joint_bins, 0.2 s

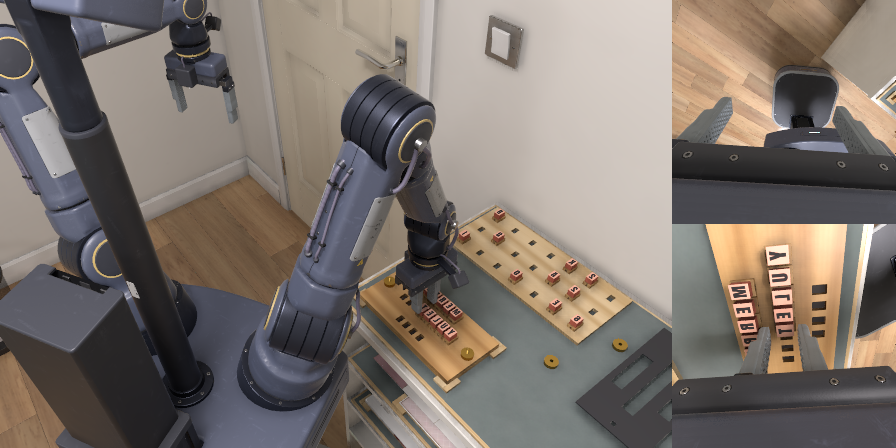R joints -13 18 -37 131 -17 28 113, 310 -311 67, 1 0 -100, -87 50 -1, 29. L joints -17 10 2 91 -19 87 21, 405 186 332, 0 0 -100, 0 -100 0, 110. Torso joints 504. Base. Camera -423 -508 984, 65 33 -68, 41 -91 -5

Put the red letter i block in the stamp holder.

130 136 136 106 139 143 124 67 128 129 128 128 128 128 128 255 128 128 128 128
